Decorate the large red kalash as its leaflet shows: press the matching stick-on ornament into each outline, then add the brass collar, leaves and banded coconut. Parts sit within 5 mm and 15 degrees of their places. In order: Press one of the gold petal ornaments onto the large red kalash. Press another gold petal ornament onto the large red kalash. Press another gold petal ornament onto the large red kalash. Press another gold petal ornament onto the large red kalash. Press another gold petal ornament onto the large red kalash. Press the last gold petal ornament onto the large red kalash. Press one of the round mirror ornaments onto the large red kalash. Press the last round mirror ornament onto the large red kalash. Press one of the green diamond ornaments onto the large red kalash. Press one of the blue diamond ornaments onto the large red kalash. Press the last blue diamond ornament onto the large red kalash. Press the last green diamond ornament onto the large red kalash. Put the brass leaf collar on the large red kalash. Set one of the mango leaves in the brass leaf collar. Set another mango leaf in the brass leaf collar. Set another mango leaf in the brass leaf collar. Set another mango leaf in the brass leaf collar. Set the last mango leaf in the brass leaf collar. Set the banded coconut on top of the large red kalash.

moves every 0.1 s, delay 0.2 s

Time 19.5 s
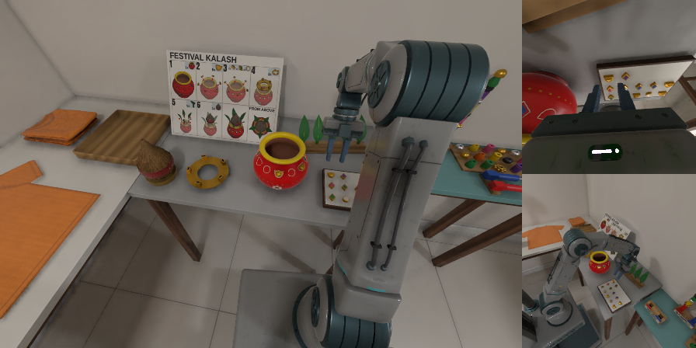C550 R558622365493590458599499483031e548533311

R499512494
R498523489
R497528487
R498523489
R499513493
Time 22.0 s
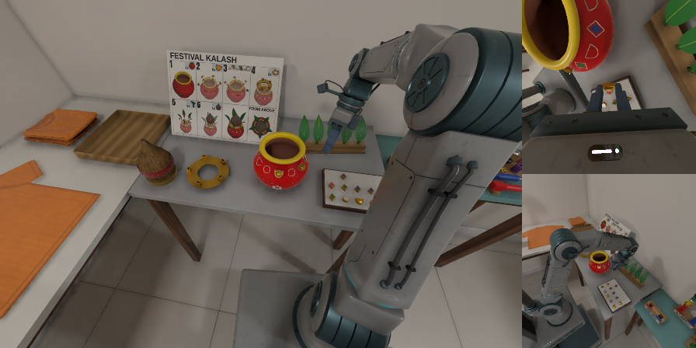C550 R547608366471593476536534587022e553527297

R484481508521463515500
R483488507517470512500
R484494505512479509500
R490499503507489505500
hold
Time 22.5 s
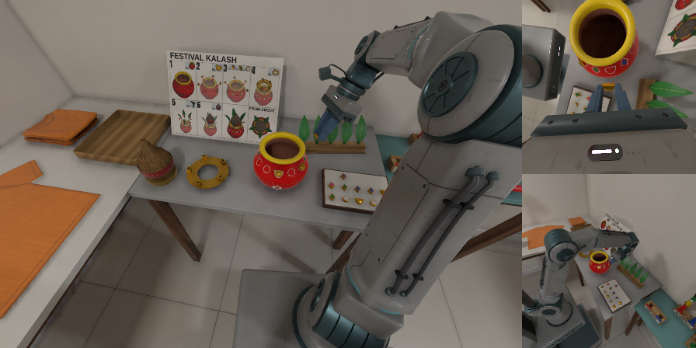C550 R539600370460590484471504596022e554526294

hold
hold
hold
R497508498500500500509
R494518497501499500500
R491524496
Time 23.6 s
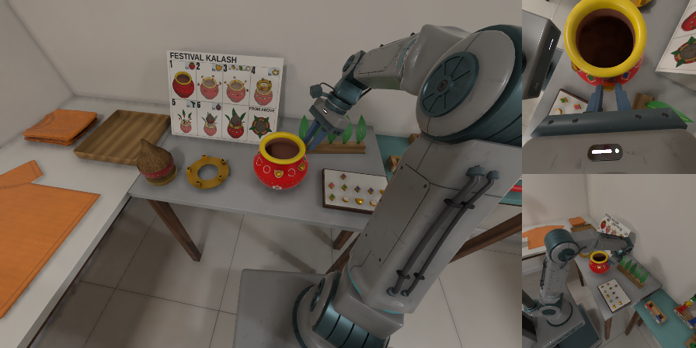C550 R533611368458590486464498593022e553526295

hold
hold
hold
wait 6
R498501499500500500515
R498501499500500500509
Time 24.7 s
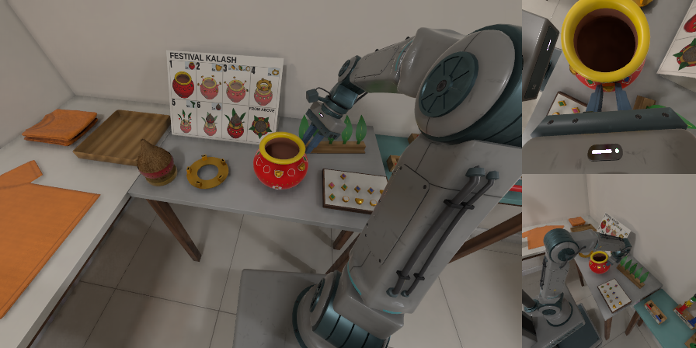C550 R532612368458590487464497593022e553526295

R498501500
hold
R502499501
R504496501
R508494502
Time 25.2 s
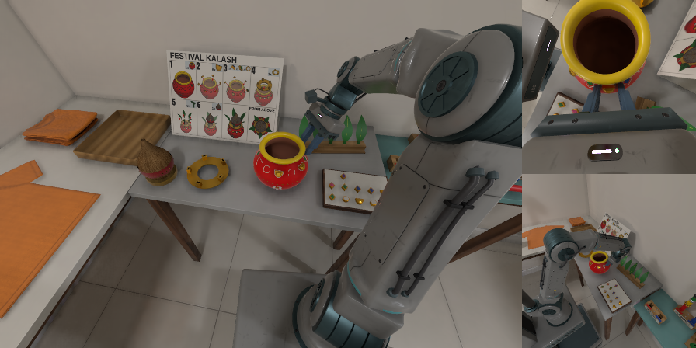C550 R531612368458590487464497593031e553526295

R511491503499501500500
R521488501495507498500
R531486498490515494500
R539489493484526490500
R542495490480534486500
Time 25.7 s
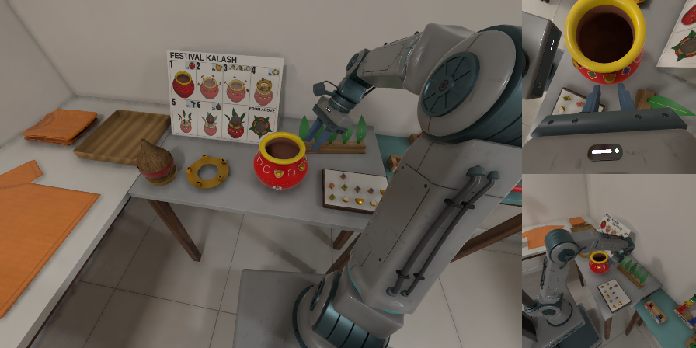C550 R540607368460590485473504596031e554526295

R544501487479538484500
R543504486479539483500
R543507485480540482500
R543508484481540480500
R542509484482540479500
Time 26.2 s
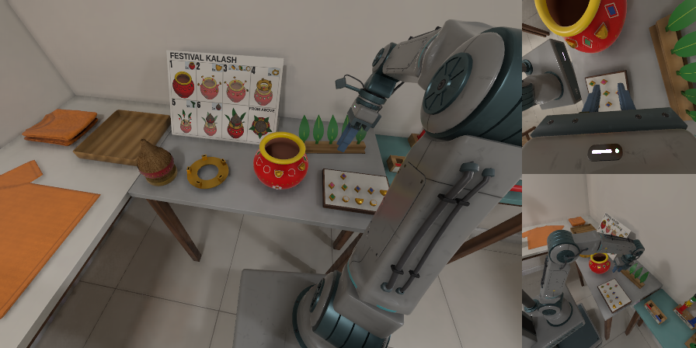C550 R561607362471592475541535584031e555527296

R541510484484539479500
R541513484485539478500
R541515483486540477500
R539517483487539476500
R536519483489536477500
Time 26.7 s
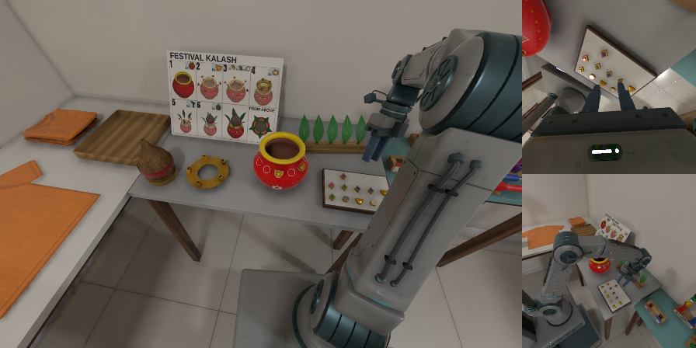C550 R582613354485592465593525525031e557529300

R528520485492527482500
R520520488496516489500
R510513493498507495500
R504505497
hold
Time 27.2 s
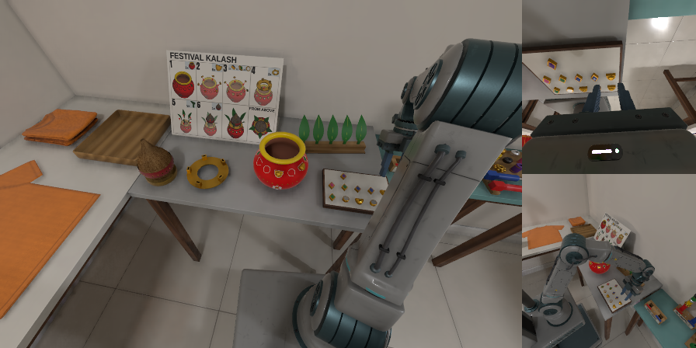C550 R595622347492590458599501483031e559531304

hold
R499512495
R498524489
R498528487
R498522489
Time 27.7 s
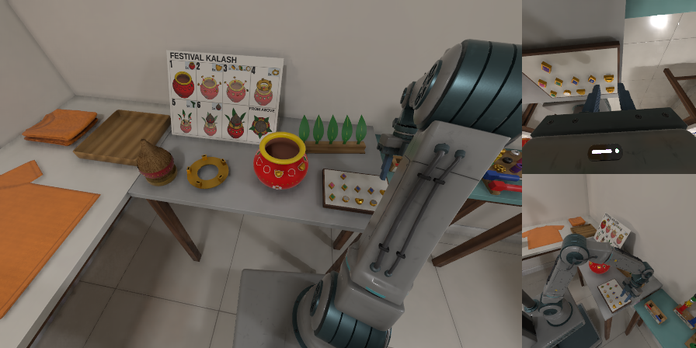C550 R595625346493590458599500483031e559531304

R499513493
R500505497500500500487
R500501500
hold
R500500500500500499494
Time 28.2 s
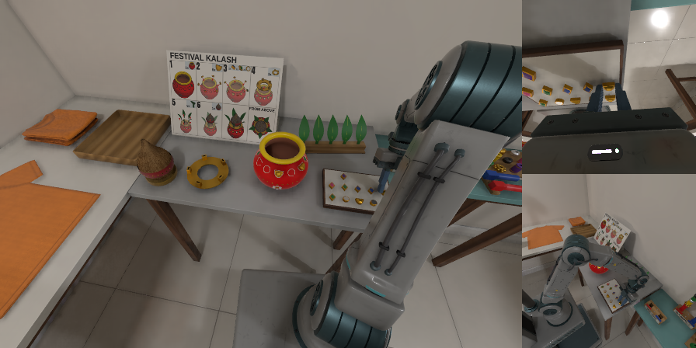C550 R594633342493590458599500483022e560532305

hold
R500500500500500500500
R499498501
R497487503500498501500
R492475505501494503500
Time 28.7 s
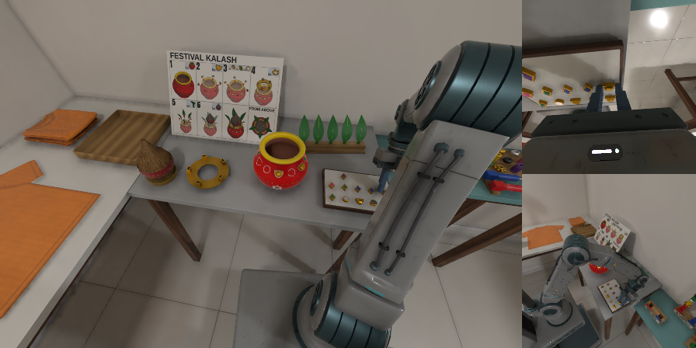C550 R594633342493590458599500483022e560532305

R480468512502481509500
R469468518502468515500
R464472522502460519500
R464477522503458520500
R465481522503457521500
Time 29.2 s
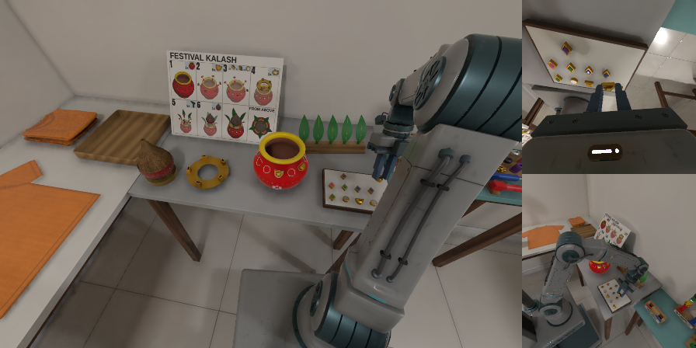C550 R583619349493590458596517522022e556529301

R464483522503456521500
R464484522503456521500
R463485522503456521500
R463485522504457521500
R463486522504457522500
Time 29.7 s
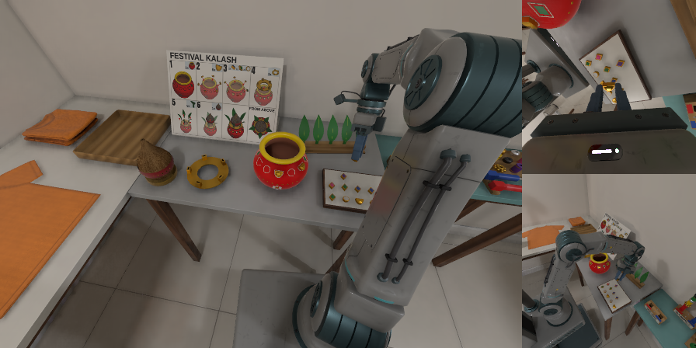C550 R565610360494590457543541580022e554530303

R463486522503457522500
R462487522503456521500
R462488522503456521500
R462488522504457521500
R462490522504457522500
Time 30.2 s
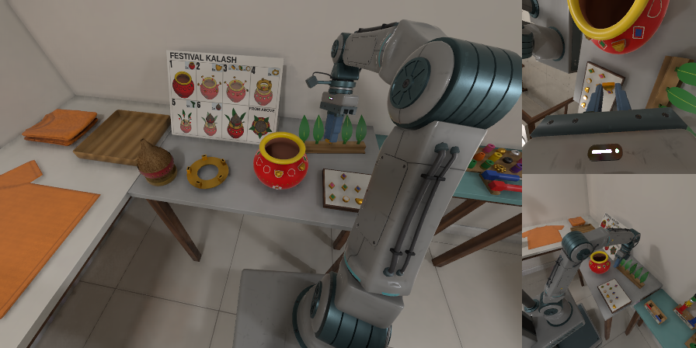C550 R546603371493590457460537584022e554533310

R461491522504457522500
R460492523503457521500
R459494523503460519500
R462500518502471514500
R470506512502483509500
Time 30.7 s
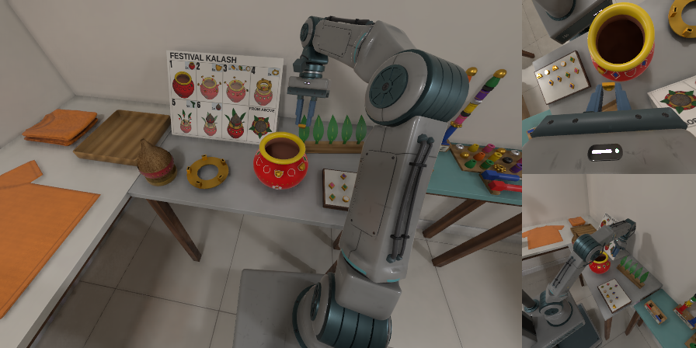C550 R528599381493590457408511538022e553540320

R483506506501493504500
hold
hold
R500500500500500500500
hold
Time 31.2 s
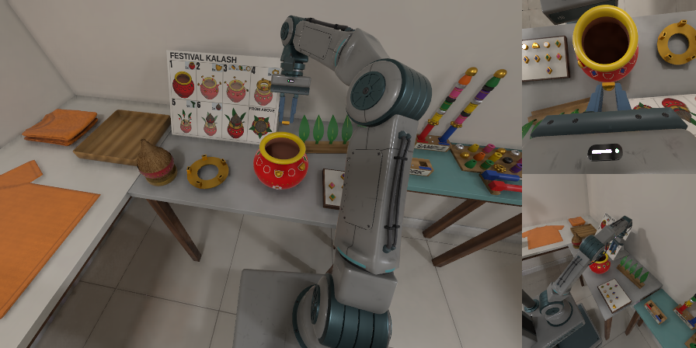C550 R518600386493590457401500517022e550546328

R500505498500499501509
R500513495
R499520492
R498523491500500501500
R499521490500499501500e508498496
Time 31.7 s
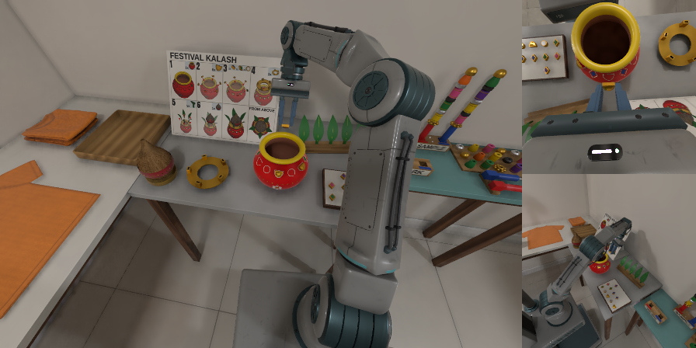C550 R518605384492590457401499516022e551545327

R499516490
R499509492
R499504495
R500502497
hold
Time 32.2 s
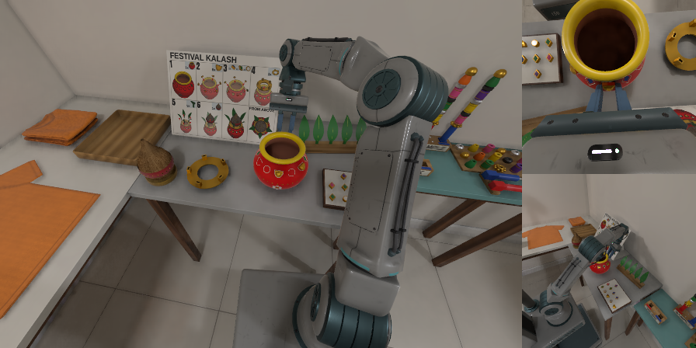C550 R517611380492590457401498515022e553544325

hold
R500501499
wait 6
R500501498500500500514
R500502498500500500509
hold
R500500500
R500498502
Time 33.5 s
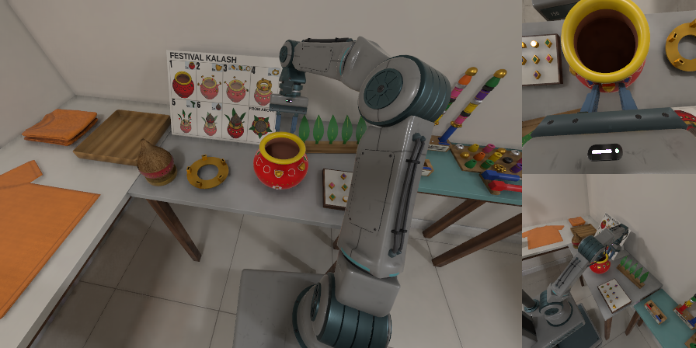C550 R517612379492590457401498515031e553543324

R501496504
R502494507
R504490508500502499500
R514484505499508496500
R525478498498516493500
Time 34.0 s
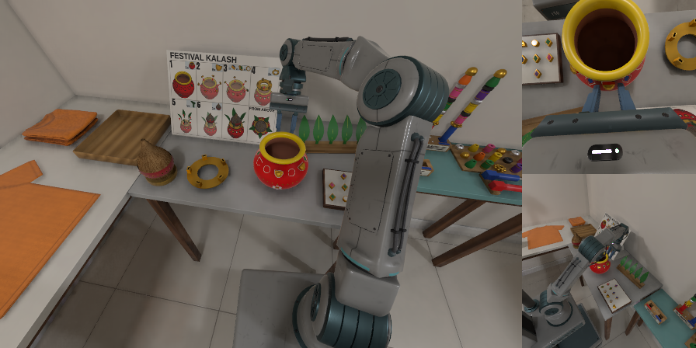C550 R518610381492590457401498515031e553544326

R535479489497527487500
R538485482497536482500
R539491479496541479500
R539494478496542479500
R539497478496542479500
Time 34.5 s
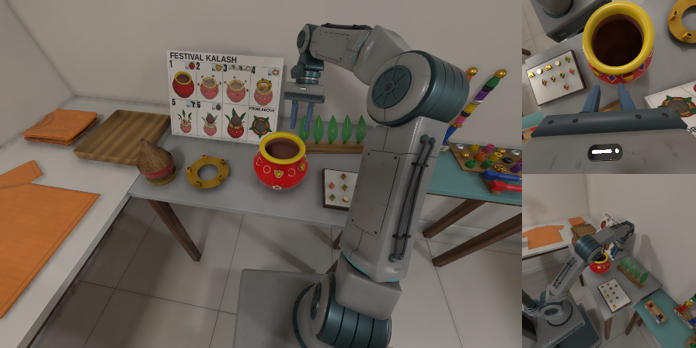C550 R532602377492590457418518554031e554537316

R538499477496542479500
R538502477496542480500
R537504476496541480500
R537506476496541479500
R537507476496542479500
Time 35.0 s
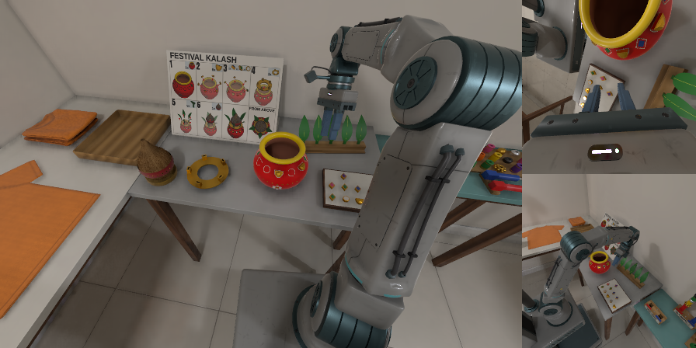C550 R551601366491590457486542590031e554530304

R537509476497542479500
R536510476497542479500
R535511476496542479500
R535513477496542480500
R534516476497542480500
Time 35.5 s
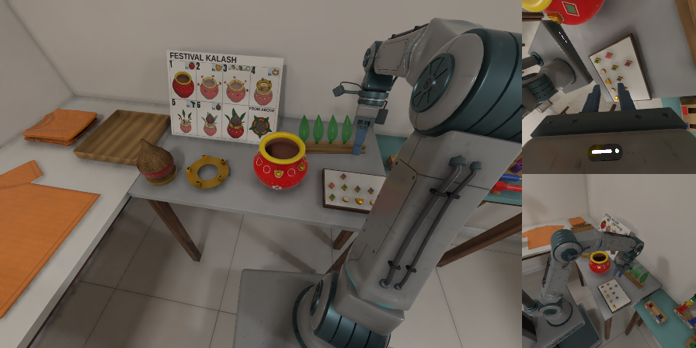C550 R570605354493590458563537568031e554527297

R533518476497542479500
R533521476497541480500
R533524476497538482500
R526524479498527487500
R518522485498515492500
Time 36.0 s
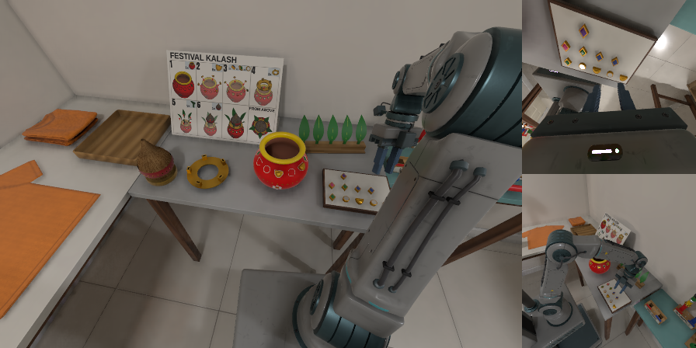C550 R587615342493591458599510504031e555526295

R509514492499506497500
R504505497500502499500
R500500499
hold
hold
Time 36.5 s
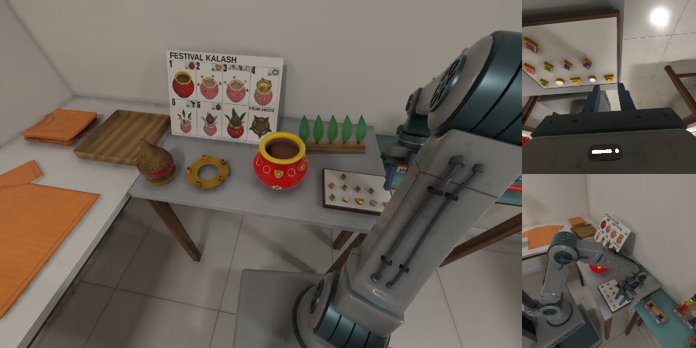C550 R593622336493591458599500483031e557527296

R499512495
R498523489
R498528486
R499523489
R499514493
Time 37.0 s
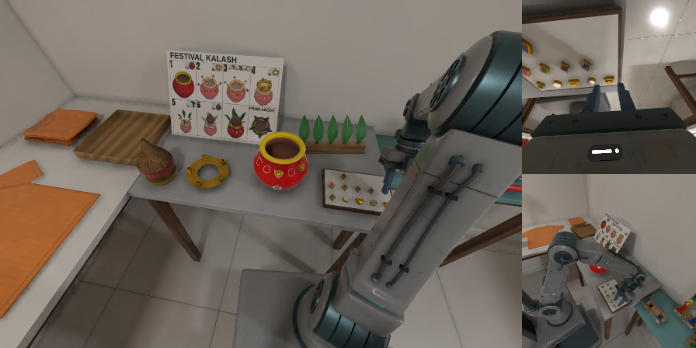C550 R593627334493590458599500483031e557527296

R500505498500500500487
hold
hold
R500500500500500500494
hold
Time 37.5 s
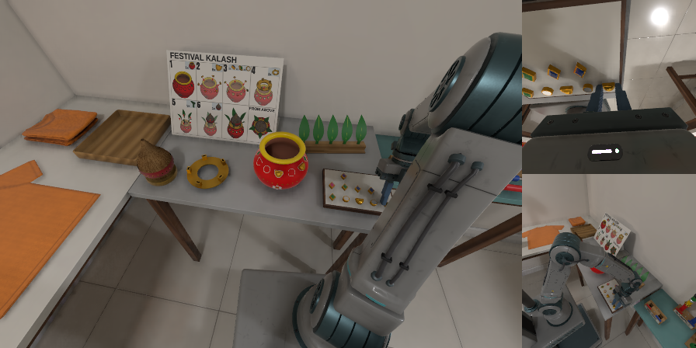C550 R593633331493590458599500483022e558528297

hold
R499497500
R498487501500501499500
R495474503500502498500
R485461507500508494500
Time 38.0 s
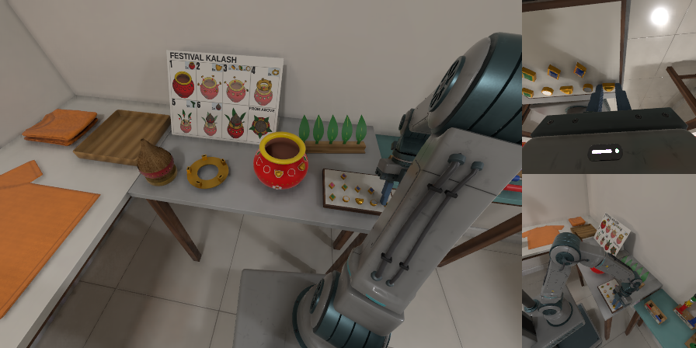C550 R592632331493590458599500483022e558527296

R474454513501516489500
R463456518501523484500
R457461521501528481500
R453467523502530480500
R450471524503531480500
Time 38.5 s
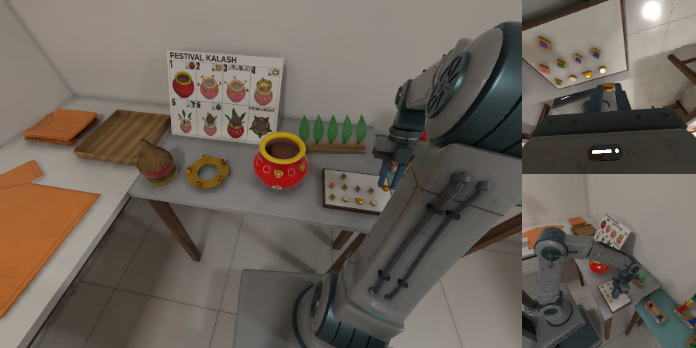C550 R581613337499592460590483460022e548522287

R448476524504531480500
R447478525505531480500
R446481526506531481500
R446484526507531481500
R445488526508531481500
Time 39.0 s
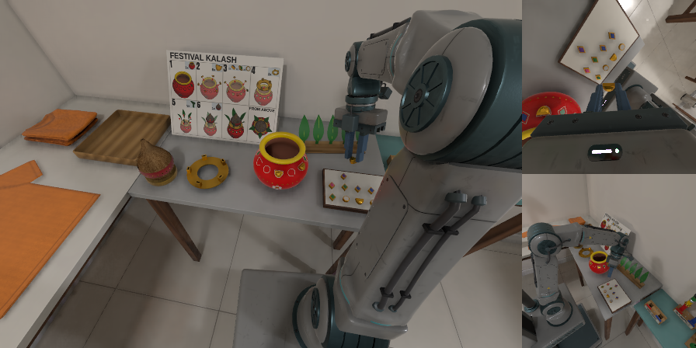C550 R555599349512592464547463420022e540522287

R444490526509531481500
R444493527510531482500
R444496527510531482500
R444499526511531482500
R444502526512530483500e473519532
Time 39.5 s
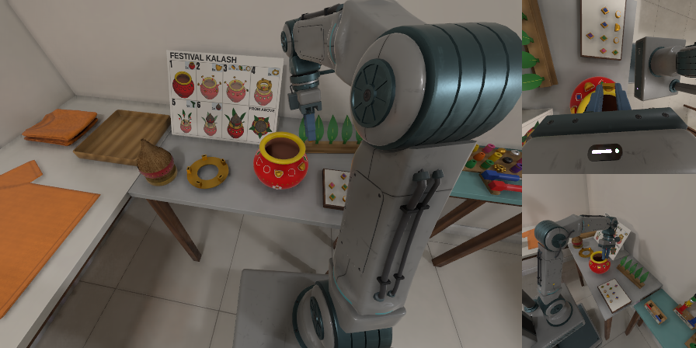C550 R527593362523592468487471405022e531526298

R445507525512527485500e471522532
R449513524510523487500e469524531
R459517518507516491500
R472517511504509496500
R487510505
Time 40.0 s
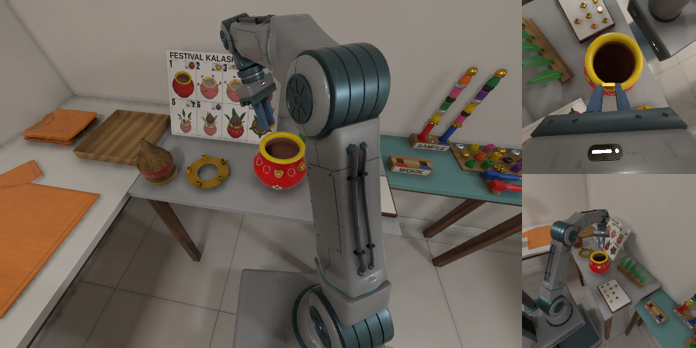C550 R500596375534590471440497420022e516537314

R496504502501501500500
hold
hold
hold
hold
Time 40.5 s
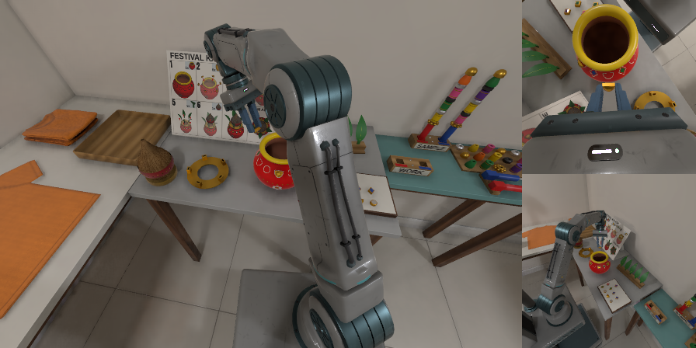C550 R495600377534590472436500423022e514539316

hold
R501499500
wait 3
R504512497498498501509
R508524494497497502500
R510528492497497503500
R510523491498498502500
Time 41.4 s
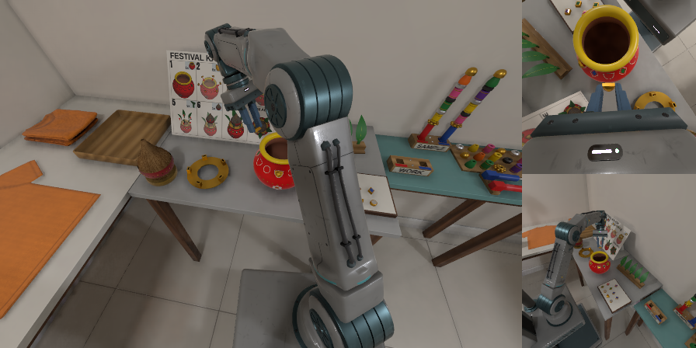C550 R495601377534590472437500422022e514539316

R508515493
R506508496
R503502498
hold
hold
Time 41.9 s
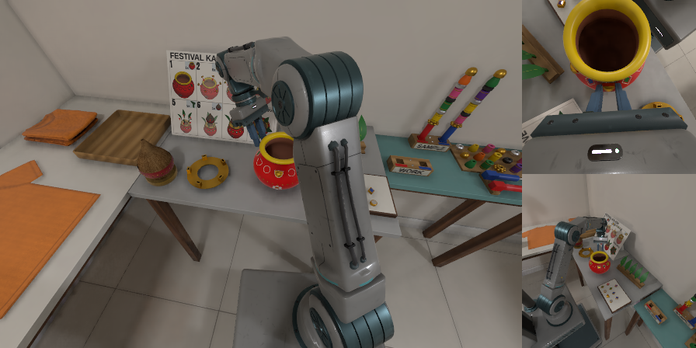C550 R500611373533590470439495421022e517537314

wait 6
R501501499500500500514
R502501498500500500509
hold
R500500500
R498499502
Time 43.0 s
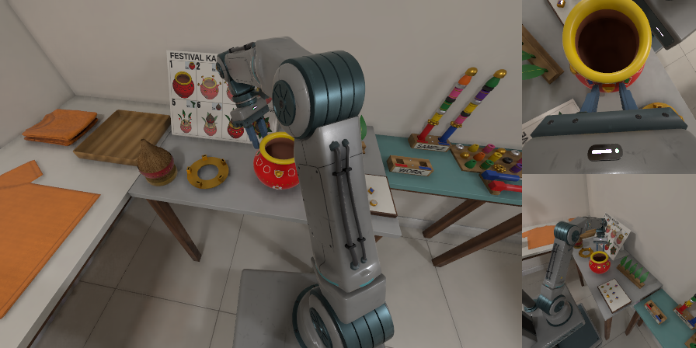C550 R500612373533590470440495420031e517537314

R497497503
R494493505
R493488506499499501500
R498477506498496503500
R507466504496490506500
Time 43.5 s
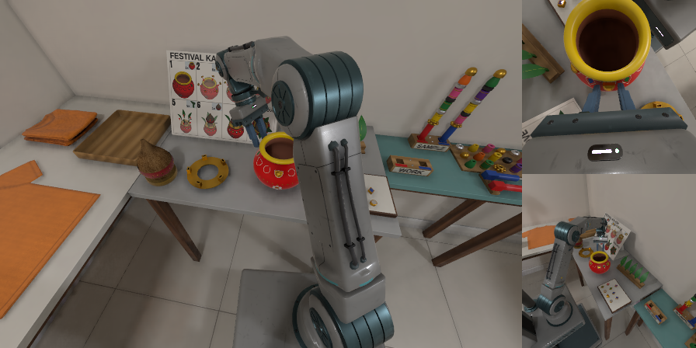C550 R498610374533590470440495420031e516538315

R525462495492481512500
R542468486489472517500
R555478480488467520500
R557487477488465521500
R557496475489464521500
